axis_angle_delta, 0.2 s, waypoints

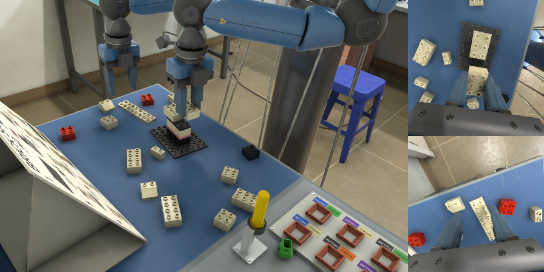R 338 -290 63, 0 0 -100, -99 17 0, 52. L 319 -41 112, 0 0 -100, -99 15 0, 31. Base. Camera 785 457 539, -58 -55 -59, -72 69 7

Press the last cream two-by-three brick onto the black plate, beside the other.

right position: 0.0 0.0 -0.2
left position: 0.2 -0.9 -0.6; rotation: -0.31 0.07 -0.95 1.0; gripper: 0.0
base: 0.0 0.0 0.0
